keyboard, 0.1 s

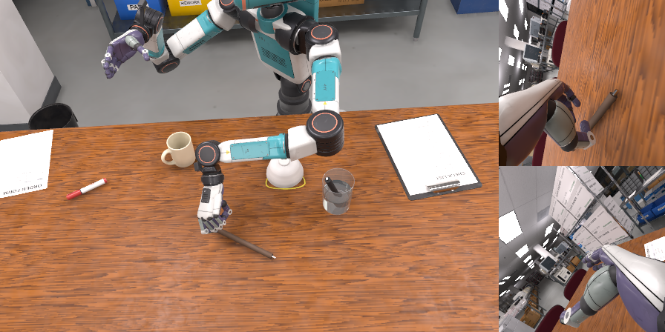R -419 775 1018, 34 4 -94, -94 -2 -35, 93, tips 15 -10 122, 21 103 119, 4 105 123, -13 105 119, -28 101 98. L -185 1120 680, 41 88 -24, 52 -1 86, 14, tips 17 -24 104, 17 -71 105, 6 -37 87, -9 -31 78, -19 -32 71. Camera 1165, -7 78 62, 100 10 0

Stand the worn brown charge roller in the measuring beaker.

R> s2 L> d1 f10 s1
